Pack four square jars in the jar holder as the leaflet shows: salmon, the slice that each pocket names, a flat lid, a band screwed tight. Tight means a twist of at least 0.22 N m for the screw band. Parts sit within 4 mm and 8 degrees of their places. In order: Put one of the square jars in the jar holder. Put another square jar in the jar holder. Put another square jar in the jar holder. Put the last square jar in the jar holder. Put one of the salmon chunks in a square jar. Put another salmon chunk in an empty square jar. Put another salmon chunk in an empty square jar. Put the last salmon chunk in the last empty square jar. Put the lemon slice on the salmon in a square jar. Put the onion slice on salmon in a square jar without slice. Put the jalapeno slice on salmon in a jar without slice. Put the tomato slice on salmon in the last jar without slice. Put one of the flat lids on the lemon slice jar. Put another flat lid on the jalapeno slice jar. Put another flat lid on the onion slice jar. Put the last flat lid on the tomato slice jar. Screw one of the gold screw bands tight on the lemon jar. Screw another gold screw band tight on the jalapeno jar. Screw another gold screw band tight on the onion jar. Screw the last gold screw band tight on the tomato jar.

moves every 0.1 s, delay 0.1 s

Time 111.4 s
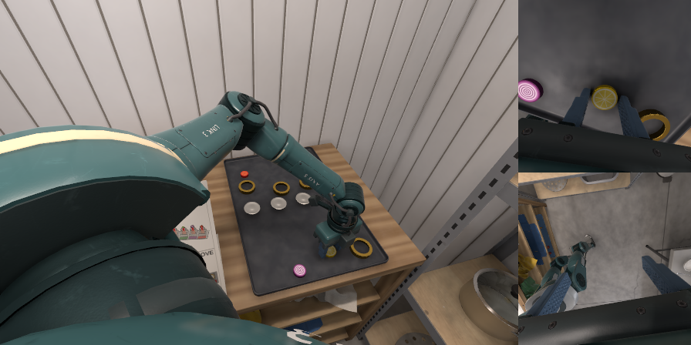C543 R583553159500600500533500406110e531525113 L551659340500600500590500543039e491559349 E550542

L500495500
L500487500
L500482501
L500481500
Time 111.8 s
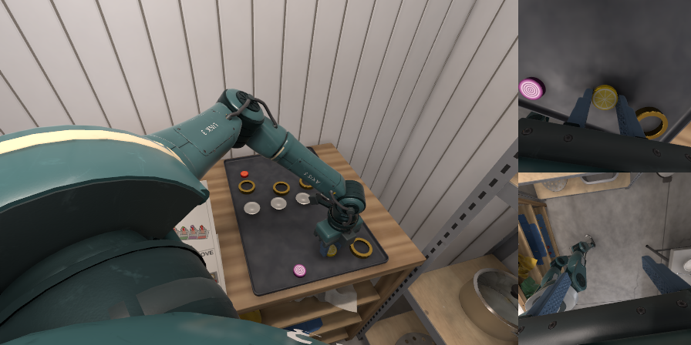C543 R583553159500600500533500406110e531525113 L551656340500600500590500543037e490557349 E550542

L500485500
hold
hold
L500500499
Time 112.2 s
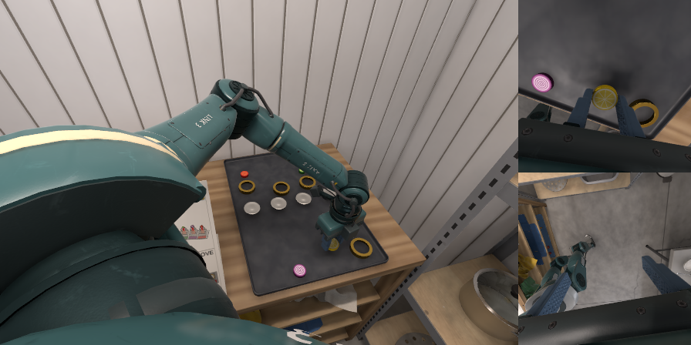C543 R583553159500600500533500406110e531525113 L551650340500600500590500543037e488554351 E550542

hold
L500495500
L499488501
L495476503
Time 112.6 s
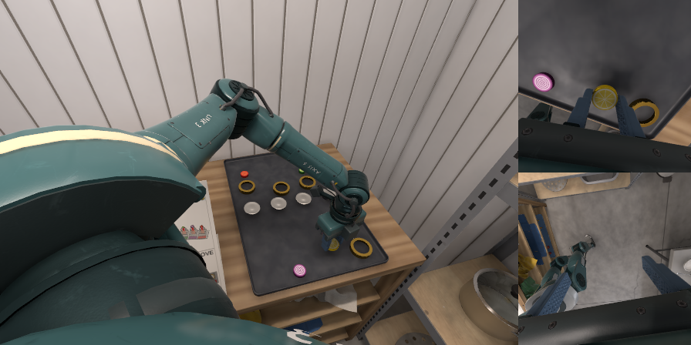C543 R583553159500600500533500406110e531525113 L551649340500600500590500543037e488554351 E550542

L488464505e480476507
L480459510
L470462514
L463468517
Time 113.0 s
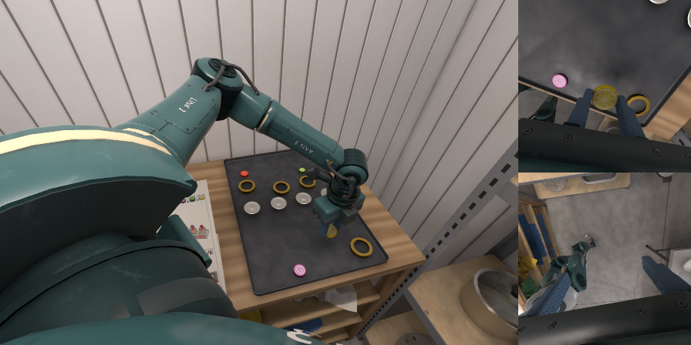C543 R583553159500600500533500406110e531525113 L546634343500600501590499543037e480545353 E550542

L458475520
L456481521
L454485522
L454488522
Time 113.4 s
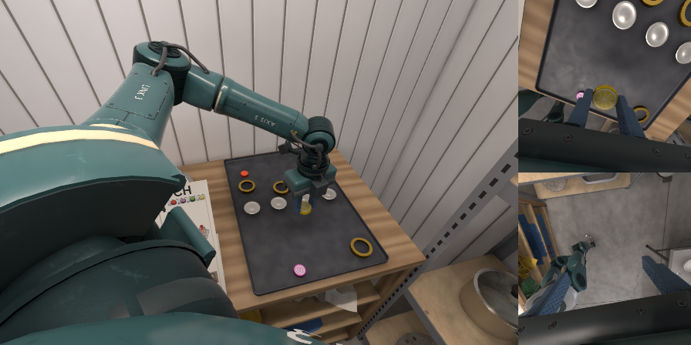C543 R583553159500600500533500406110e531525113 L528622352501600501590499543037e458540354 E550542

L453489523e455498486
L454489522
L454489522
L454489522499500501500
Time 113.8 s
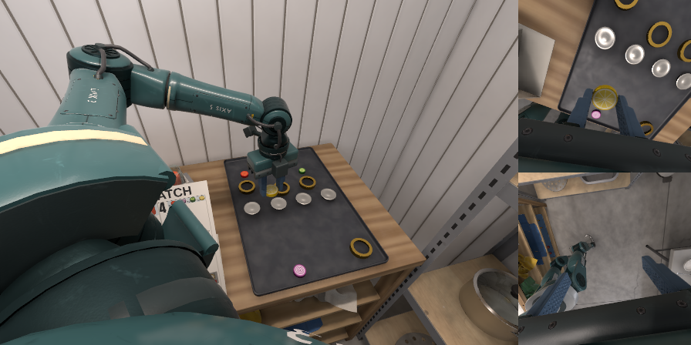C543 R583554159500600500533500406110e531525113 L508617362501600501590499543037e436540348 E550542

L453489522
L452490520
L451492518
L450494516
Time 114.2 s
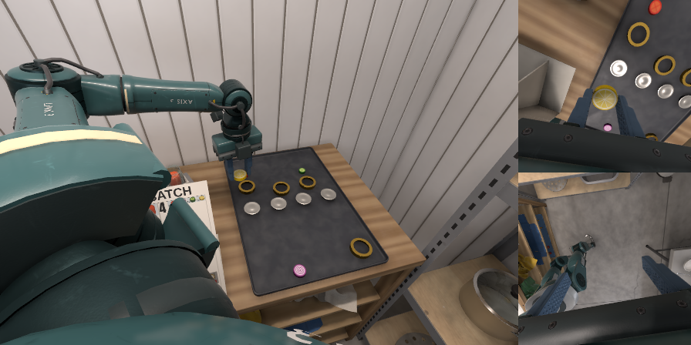C543 R583554159500600500533500406110e531525113 L487613372500600500590500543037e421543338 E550542

L449497512e475512474
L448499509e476512473
L448501506
L447503502
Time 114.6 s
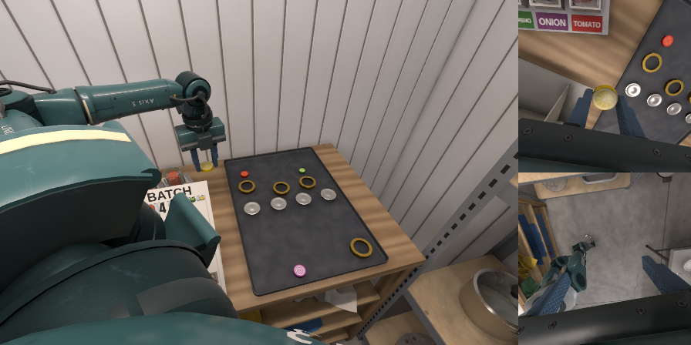C543 R583554159500600500533500406110e531525113 L464611378500600500590500543037e409548327 E550542

L447506499
L448508496500500500500e484508472
L449510493e486509472
L450511492e488506473
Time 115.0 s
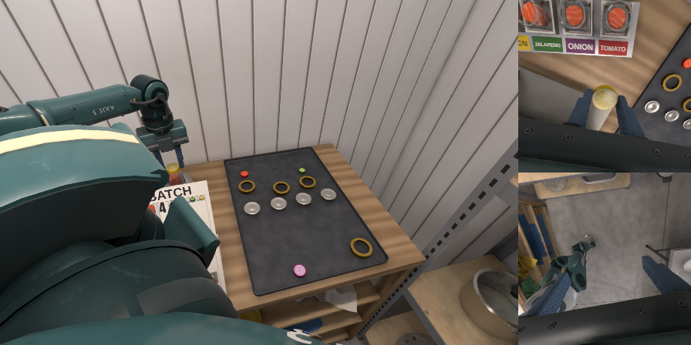C543 R583553159500600500533500406110e531525113 L440613378500600500590500543037e400551314 E550542

L449511491e490503476
L449511490e491503476
L450511490e493503479
L450512490e495503482
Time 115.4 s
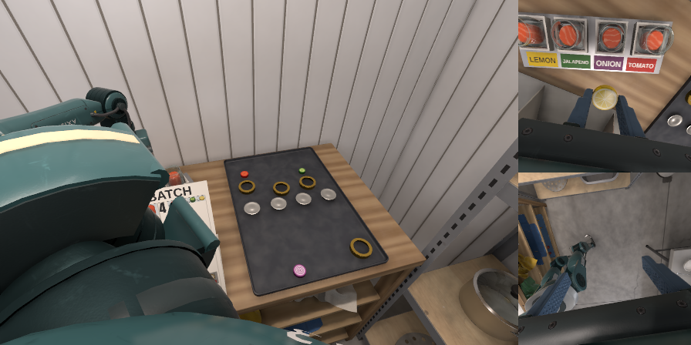C543 R583554159500600500533500406110e531525113 L420617375500600500590500543037e395553303 E550542

L450512490e496502485
L450512491e498504489
L450513491e499504493
L452515491e500504497
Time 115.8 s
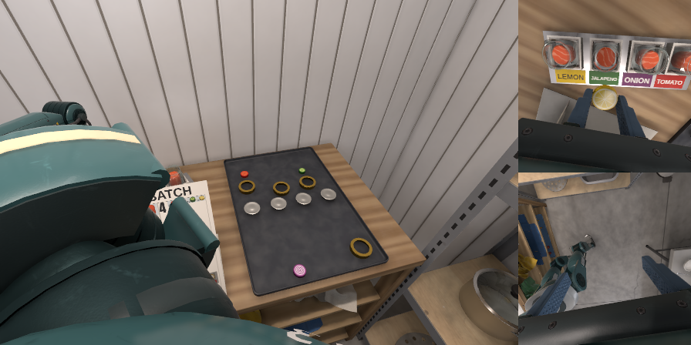C543 R583554159500600500533500406110e531525113 L397623371500600500590500543037e394555296 E550542

L453516490e501507501
L462516493
L476515496
L489510498
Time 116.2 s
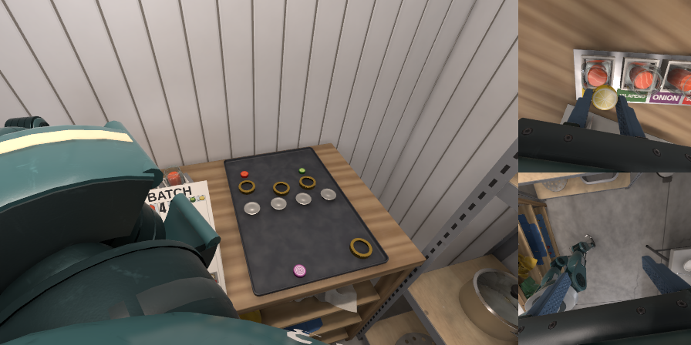C543 R583554159500600500533500406110e531525113 L374630367500600500590500543037e394557297 E550542

L496504499500500500500
hold
hold
hold
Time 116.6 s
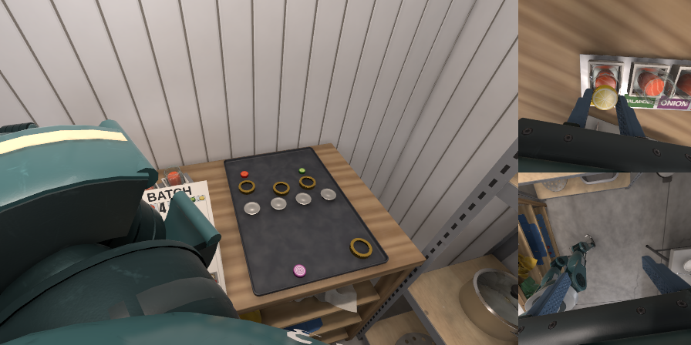C543 R583554159500600500533500406110e531525113 L371633367500600500590500543037e395559298 E550542

L500505501
L500511501
L500512501
L500509501
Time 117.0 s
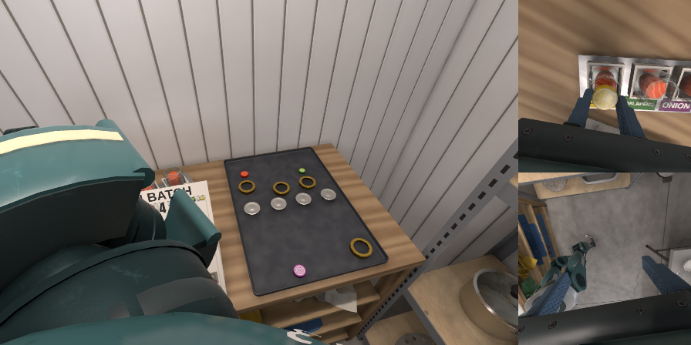C543 R583554159500600500533500406110e531525113 L371636367500600500590500543037e395560299 E550542

L500505500
L500501500500500500521
hold
L500500500
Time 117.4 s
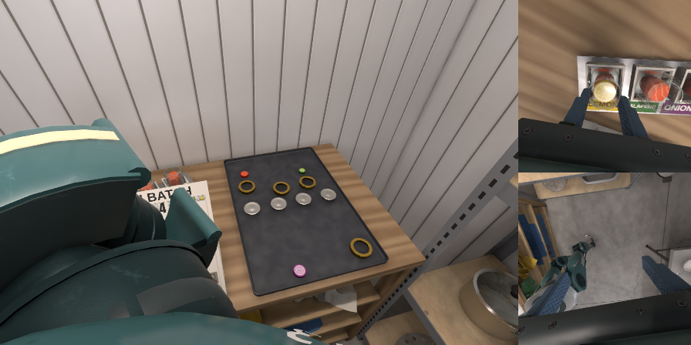C543 R583554159500600500533500406110e531525113 L371638367500600500590500543047e396561299 E550542

hold
hold
hold
L500492500
L503483500
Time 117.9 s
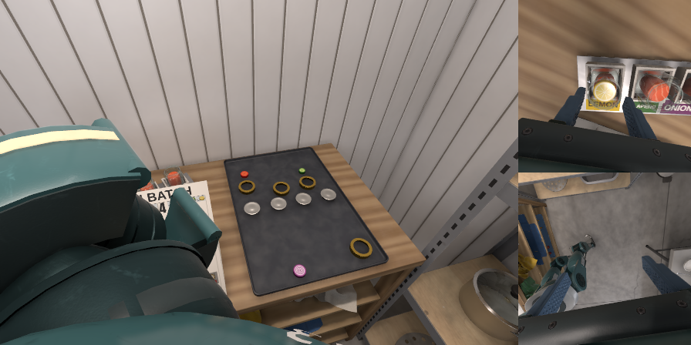C543 R583554159500600500533500406110e531525113 L371638367500600500590500543058e396561299 E550542

L516477502e495490492
L530474504500501500492e495490489
L542480505e496491493
L548488506500501500500e498493497
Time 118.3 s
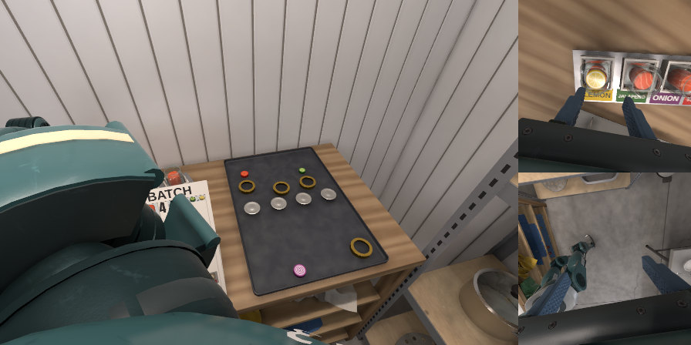C543 R583553159500600500533500406110e531525113 L376630368500600500591500542057e394556296 E550542

L551491507e500497502
L552491507500501500500e501497505
L552491506500502500500e502497509
L551491506e503498512
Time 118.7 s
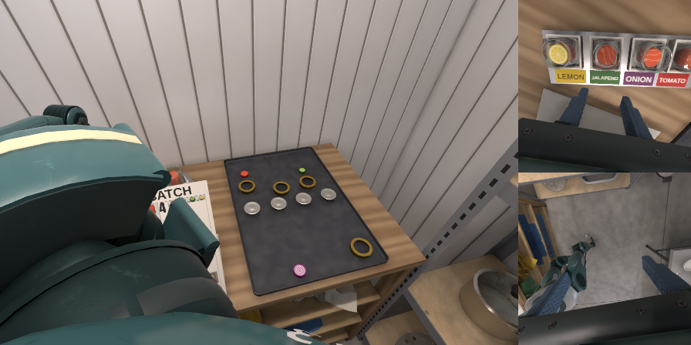C543 R583553159500600500533500406110e531525113 L401623370499600501591500541050e393554296 E550542

L551491507499501499500e505499517
L551491506499502499500e506499519
L551491506e508497523
L551491507500501500500e509497524
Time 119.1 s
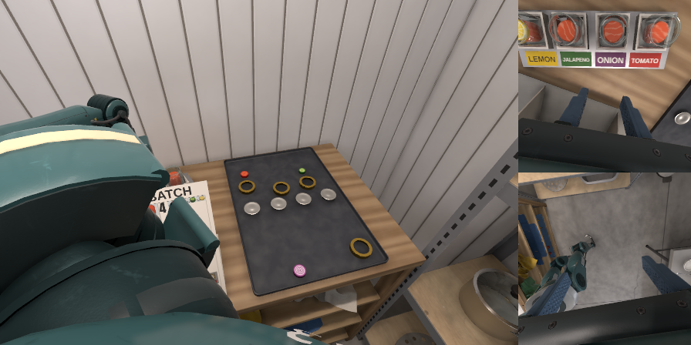C543 R583554159500600500533500406110e531525113 L424620372500600500592500538050e396553303 E550542

L552491507500502500500e511497526
L551491506
L551491506500501499500
L551491506500501499500
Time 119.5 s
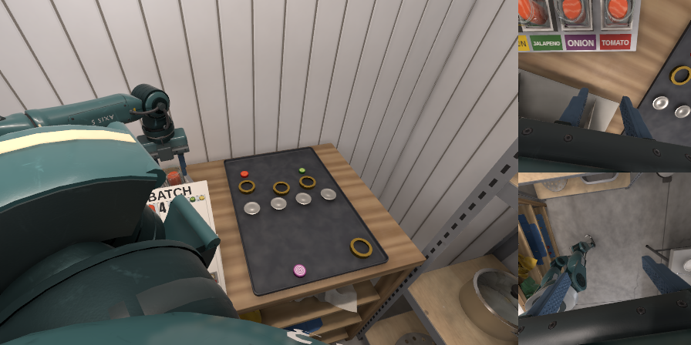C543 R583553159500600500533500406110e531525113 L446615375499600500593501537050e401551315 E550542

L551492505500502500500
L552493502
L552495498500501500500
L550497493500502499500
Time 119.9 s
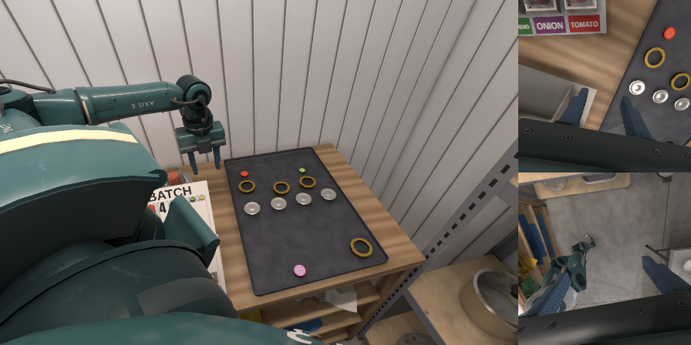C543 R583554159500600500533500406110e531525113 L467612376499600500594501535050e411546330 E550542

L549500486
L548503481501502500500
L545507475
L541510471500501499500e528493516
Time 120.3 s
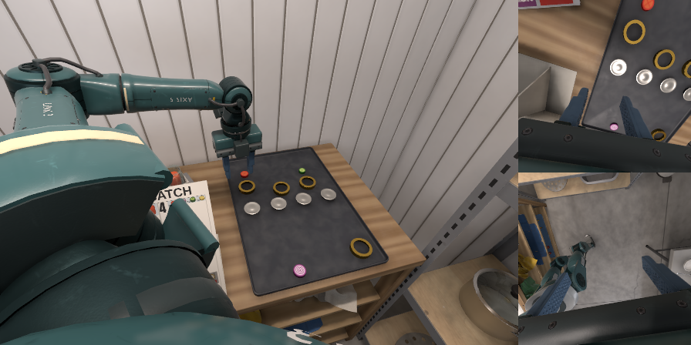C543 R583554159500600500533500406110e531525113 L489612371500600500595500533050e424542341 E550542

Re499498501 L536512466500502499500e527493515
L533514463e528494514
L531515462500501500500
L529518461499502500500
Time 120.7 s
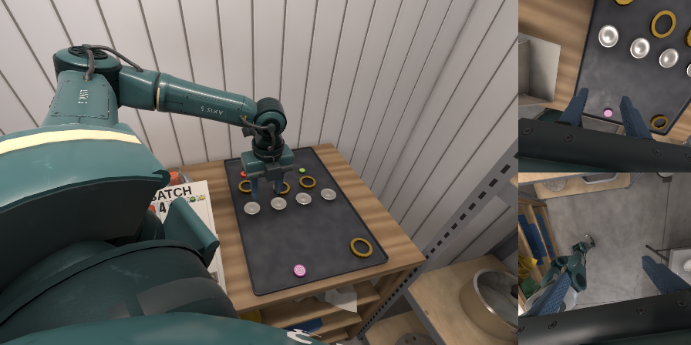C543 R583553159500600500533500406110e531525113 L508617355500600501595500530050e437539348 E550542

L527521462
L526525463500501499500
L524530467500501499500
L521535471500501500500e543513505
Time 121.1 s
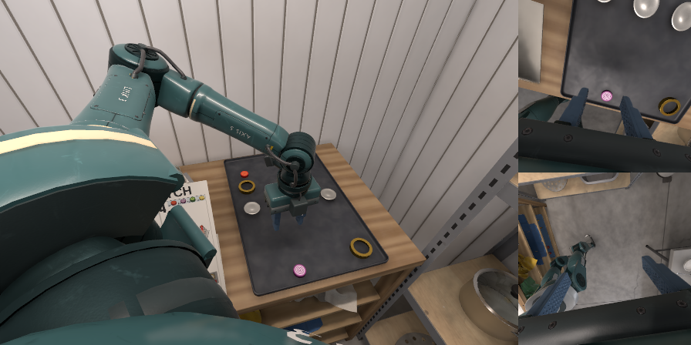C543 R583553159500600500533500406110e531525113 L520627337500600500596500528050e454541353 E550542

L516541477500501500500e539517502
L511542484e531521499
L505533492
L502521498
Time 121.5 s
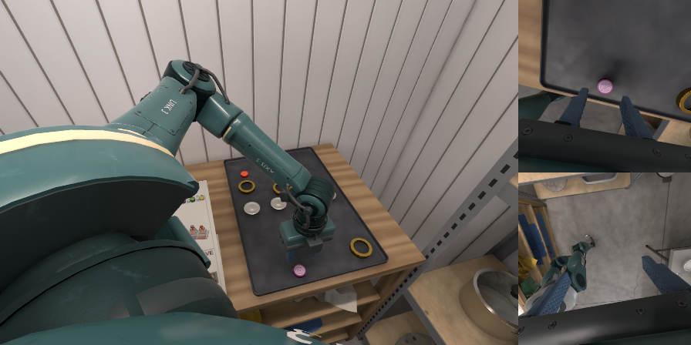C543 R583554159500600500533500406110e531525113 L527642327499600500596501527050e471549354 E550542

L501510500
L500503500
hold
hold
